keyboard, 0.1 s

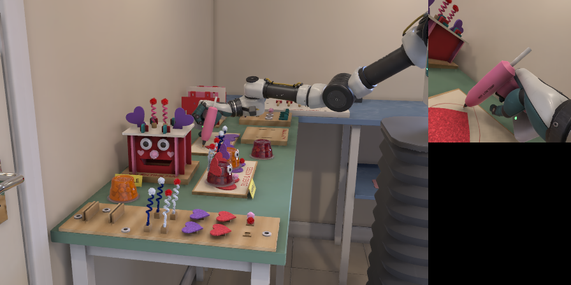R -64 366 1526, -68 72 -15, -71 -69 -11, 1, tips 15 16 125, 19 32 89, 5 34 89, -8 23 73, -18 33 96. Base. Camera 434, 0 27 96, 100 0 0

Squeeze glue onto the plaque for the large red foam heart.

> x1
